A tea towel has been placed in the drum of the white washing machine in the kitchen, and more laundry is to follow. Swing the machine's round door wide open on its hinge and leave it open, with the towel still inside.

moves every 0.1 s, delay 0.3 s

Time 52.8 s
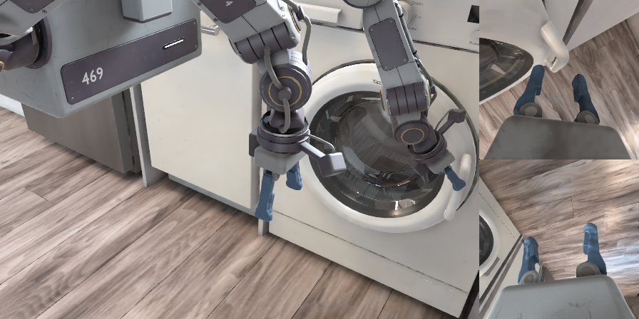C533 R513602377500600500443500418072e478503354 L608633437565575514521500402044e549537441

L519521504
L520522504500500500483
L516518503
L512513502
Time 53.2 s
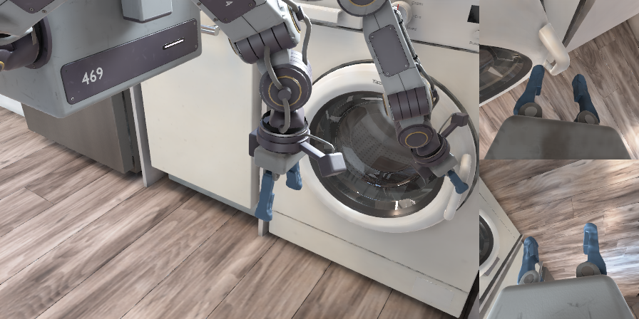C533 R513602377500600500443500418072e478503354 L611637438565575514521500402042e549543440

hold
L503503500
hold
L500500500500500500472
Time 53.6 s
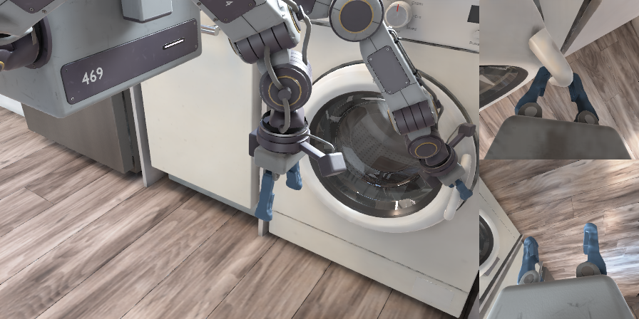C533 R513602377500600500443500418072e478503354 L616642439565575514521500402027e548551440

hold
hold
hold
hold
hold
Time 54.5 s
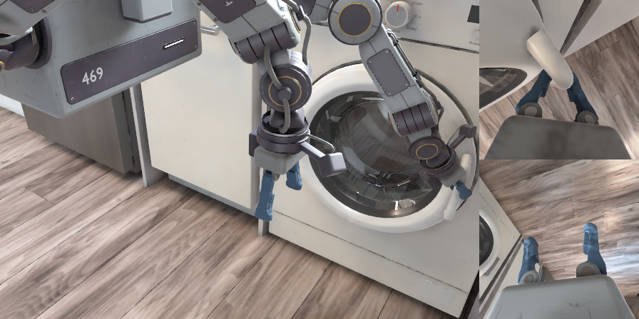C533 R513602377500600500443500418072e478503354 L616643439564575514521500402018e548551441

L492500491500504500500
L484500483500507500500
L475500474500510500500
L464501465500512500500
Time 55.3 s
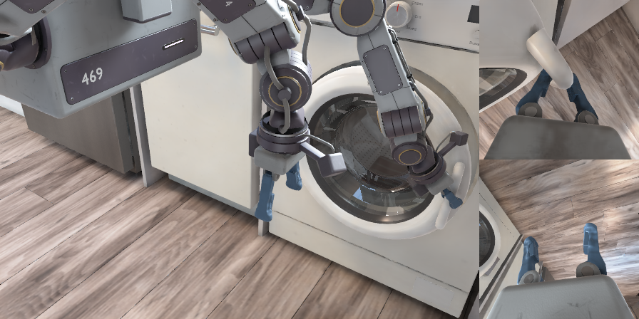C533 R513602377500600500443500418072e478503354 L604643428566575505507500400018e547545436

L442501466500513501500
L440501469500512502500
L441501473500511502500
L445501478500509502500
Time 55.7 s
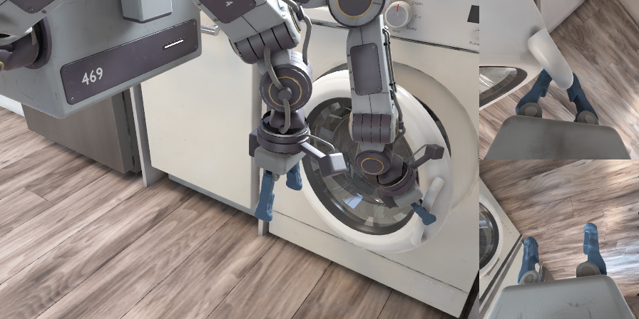C533 R513602377500600500443500418072e478503354 L586642415566575494491500400018e545541429

L452501483500507501500
L463502488500505501500
L474502492500504501500
L485502496
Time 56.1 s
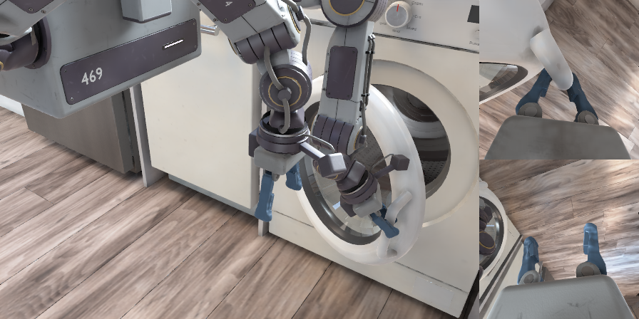C533 R513602377500600500443500418072e478503354 L567642407564576487480500402018e541541423

hold
L497502499
hold
hold
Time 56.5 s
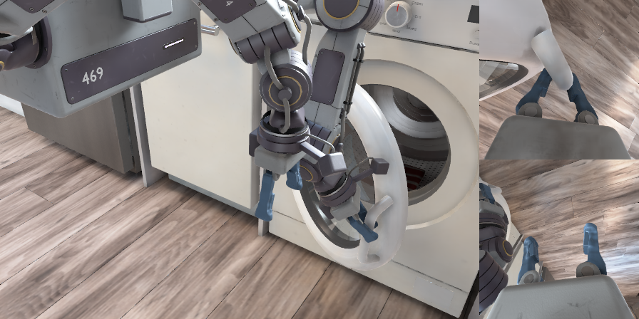C533 R513602377500600500443500418072e478503354 L560642405563576484476500403018e540542420

hold
R499498499
R500495499e500495500 Le501502502
R500491500e500491500 Le500502502
R500487500e501487500 L499503500e498502501
R500484500e500484500 Le497501499
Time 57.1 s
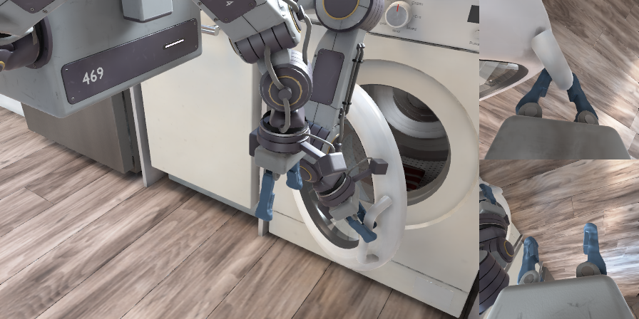C533 R513601377500600500443500418072e478502354 L560642405563576484475500403018e540542420

R499480499e500480500 Le495500499
R499478499e500477500 Le494500499
R499475499e500475500 Le493500500
R499474499e500474500 Le492500500
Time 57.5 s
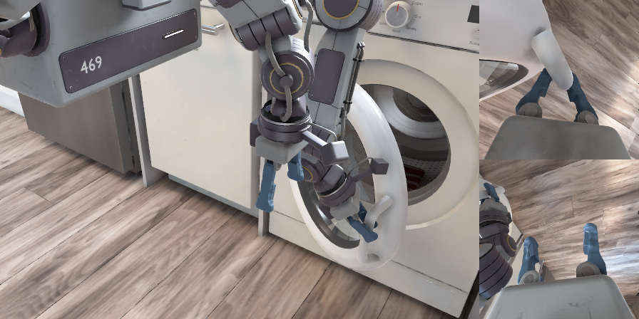C533 R514596378500600500443500418072e478498354 L561642406563576484476500403018e539542420

R499473499e500473500 Le491500501
R499473499e500472500 L497503499e490500501
R499473499e500473500 Le489500502
R499474499e500474500 Le489500502
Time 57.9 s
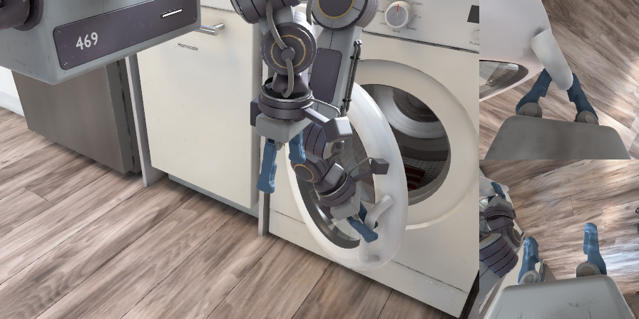C533 R514588378500600500443500418072e478489354 L561642406563576484475501403018e537541420

R499475498e500475500 Le489500503
R499478498e500478500 L496502499e489500503
R499481499e500480500 Le490500503
R499484499e500484500 Le491500503
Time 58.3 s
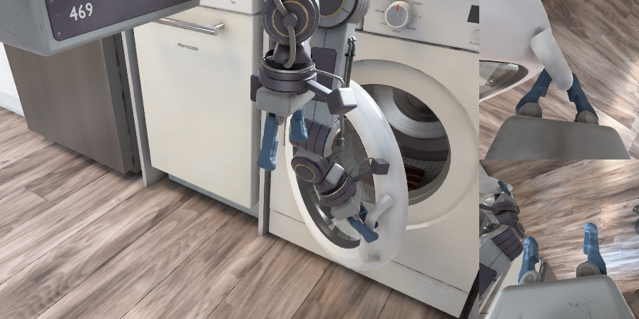C533 R514579378500600500443500418072e478480354 L561642406563576484475501403018e534540421

R499487499e500487500
R499491499 L498501499
hold
hold
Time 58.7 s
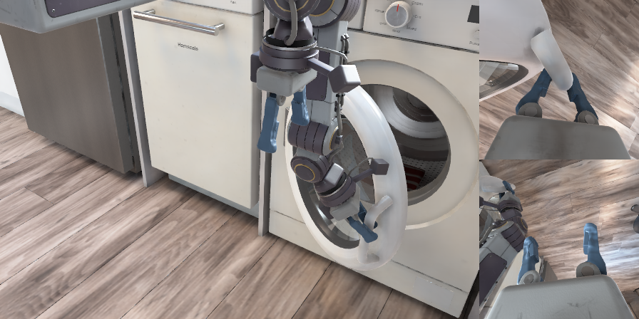C533 R513573377500600500443500418072e478474354 L560642405563576484475501403017e531540422

L499501500
hold
hold
L492501498499500500500
L483501496499501500500
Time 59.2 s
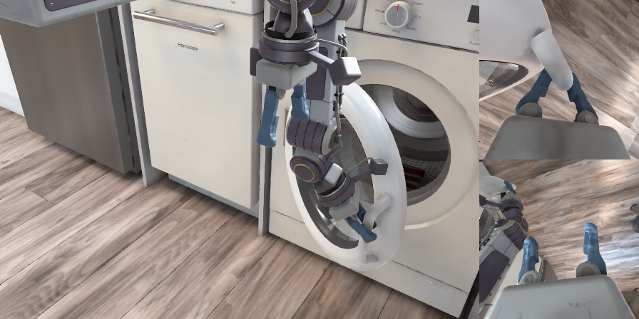C533 R513572377500600500443500418072e478473354 L560642405563576484475501403017e530540422

L469501494500503501500
L458501493500504501500
L446502493500505502500
L438502494500506502500
L434502497501507502500
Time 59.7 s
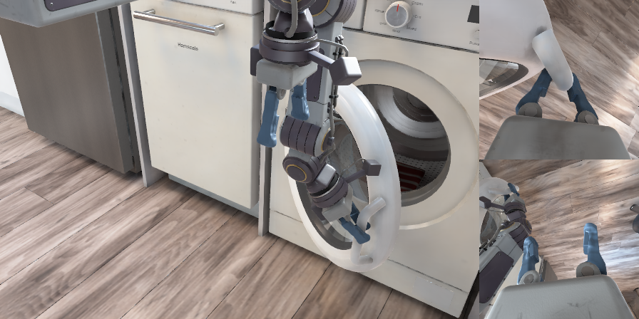C533 R513572377500600500443500418072e478473354 L554642404562576483473500404018e528540420

L432502500501506502500
L432502504501506502500
L432502508500506502500
L432502511500506502500
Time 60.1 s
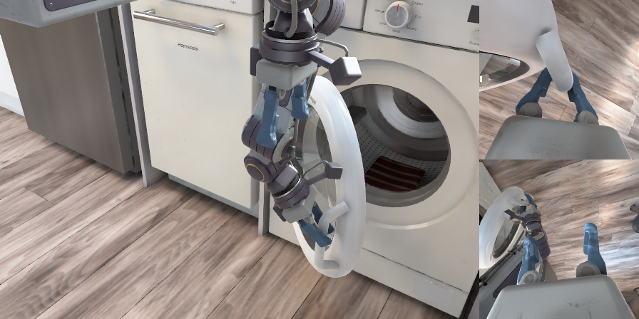C533 R513572377500600500443500418072e478473354 L533642402560577479466500406017e523544418

L432503515501505503500
L433503519501505503500
L433503522501505503500e468530522
L435503525501505503500e471530529
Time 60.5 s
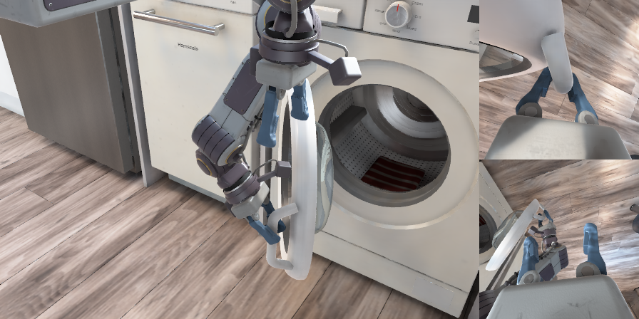C533 R513572377500600500443500418072e478473354 L511642405557578475460500408017e514553420

L436503528501505503500e470527531
L438503531501505503500e471524531
L439503534501506503500
L440503538502506503500
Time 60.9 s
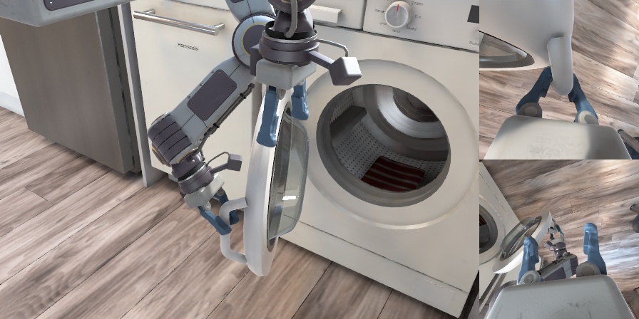C533 R513572377500600500443500418072e478473354 L489642412553580473455500411015e504563429

L442503541502506503500
L444502543502506503500
L446502545502507503500
L449502548502507503500
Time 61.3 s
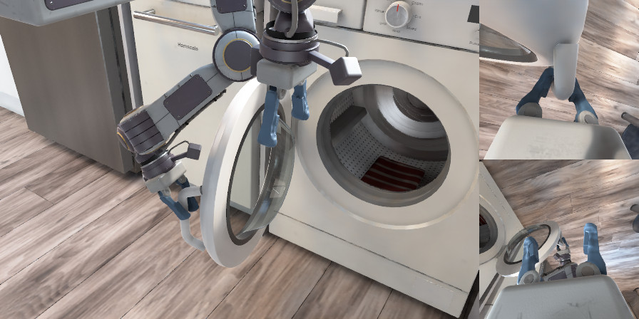C533 R513572377500600500443500418072e478473354 L469643423549582471449500414012e493569438

L451502550502508504500
L453502552502508504500
L456502554502509504500
L459502556502509503500
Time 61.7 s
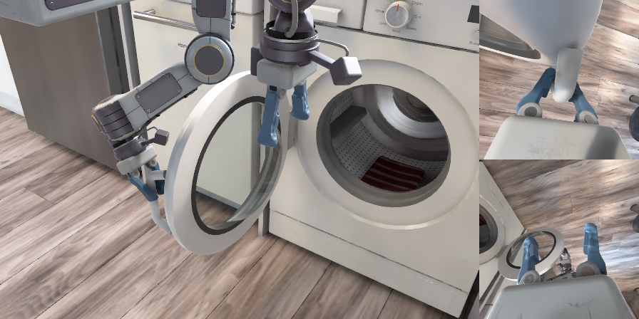C533 R514572377500600500443500418072e478473354 L452643438545584468442501419011e481571445

L461501558503510503500
L464501559503511503500e467492528
L467501559503512504500
L472501555503511504500
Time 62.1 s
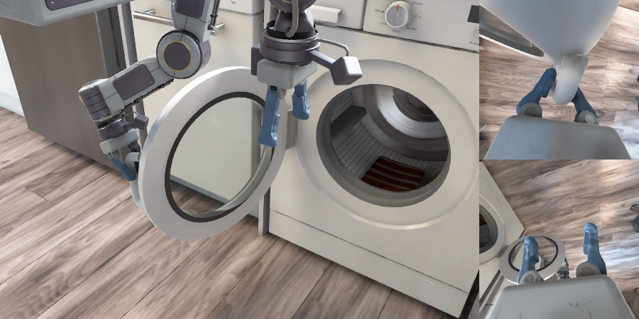C533 R514572377500600500443500418072e478473354 L439643457539586466434500425009e468570452

L476501549503510503500
L482500538502508502500
L486500527502506502500
L490500514
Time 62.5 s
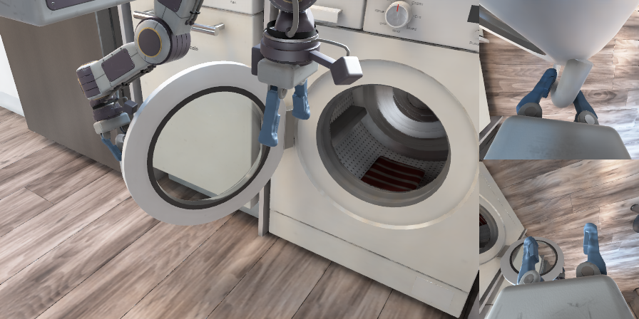C533 R514572378500600500443500418072e478473354 L429643477531588464424500435008e458566463

L493499506
hold
hold
hold
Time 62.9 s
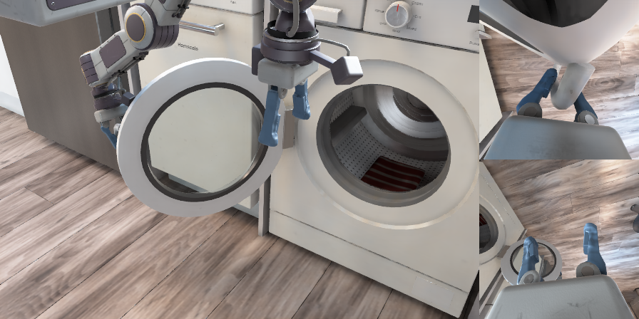C533 R514572378500600500443500418072e478473354 L427644486527589463420500440007e455563468

L495499499500500501537
hold
hold
hold
L497500500
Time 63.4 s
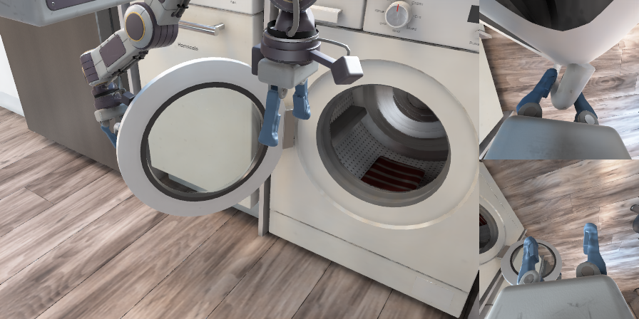C533 R514572377500600500443500418072e478473354 L426644486527589463419500441008e455563468

hold
hold
hold
L499499500
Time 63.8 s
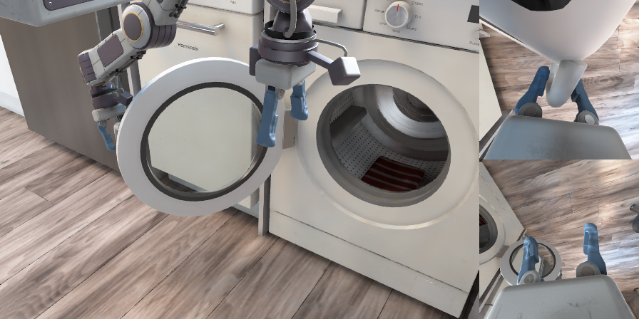C533 R513572377500600500443500418072e478473354 L425643486527589463420500441039e455563468

L496493505
L492484511
L486473519
L481463526500500499513
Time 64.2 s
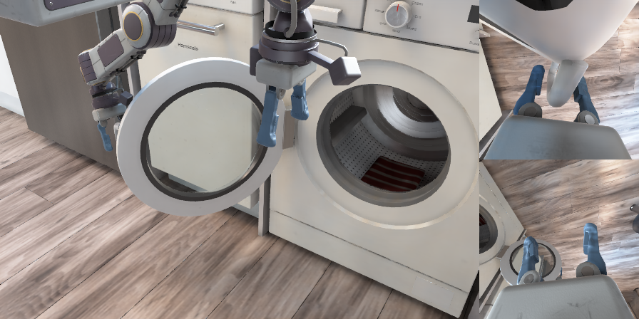C533 R513572377500600500443500418072e478473354 L425643486527589463420500440044e455563468

L477455531
L476452532500500499528
L478456530
L483464524
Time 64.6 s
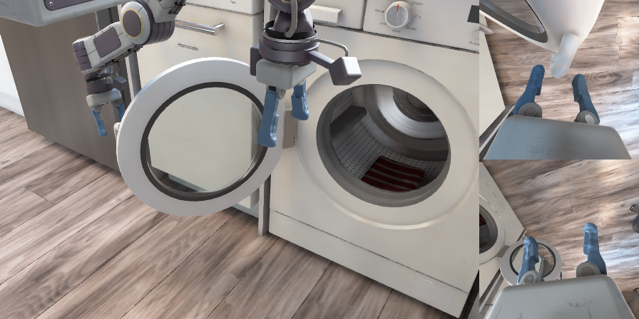C533 R513572377500600500443500418072e478473354 L419632493527589464420500440048e452561473

L489477515
hold
hold
hold
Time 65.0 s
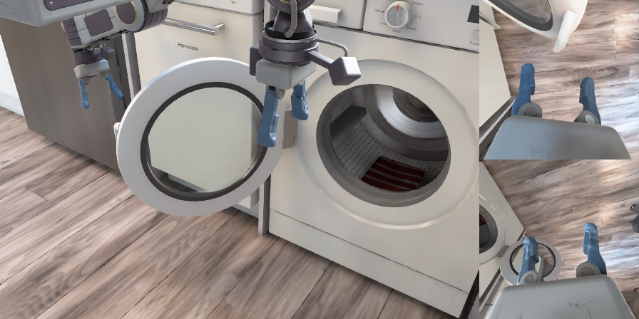C533 R513572377500600500443500418072e478473354 L413619502527589464420500441072e449556479

hold
hold
hold
hold
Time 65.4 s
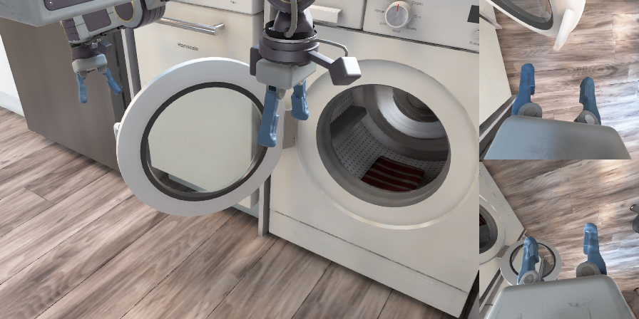C533 R513572377500600500443500418072e478473354 L413619502527589464420500440072e448555479

hold
hold
hold
hold
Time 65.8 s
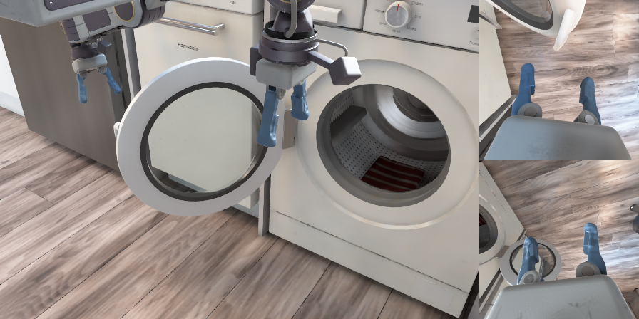C533 R513572377500600500443500418072e478473354 L413619502527589464420500440072e448555479

hold
hold
hold
hold
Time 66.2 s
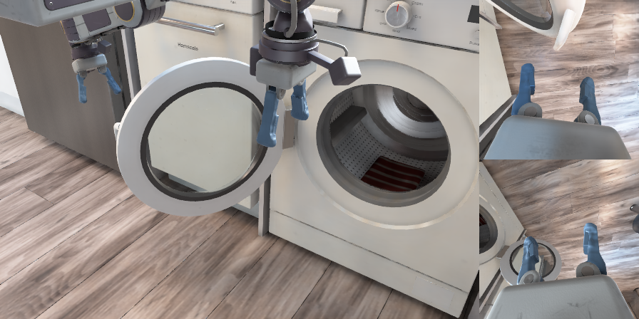C533 R513572377500600500443500418072e478473354 L413619503527589464420500441072e448555479

done
